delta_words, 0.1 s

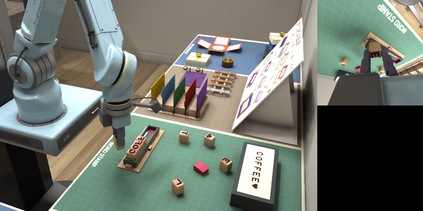R -94 475 623, 0 100 0, -45 0 89, 23. Camera 563, 0 52 86, 100 0 0

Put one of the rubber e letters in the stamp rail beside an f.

R right 30 up 4 away 40 ccw 23 close 23
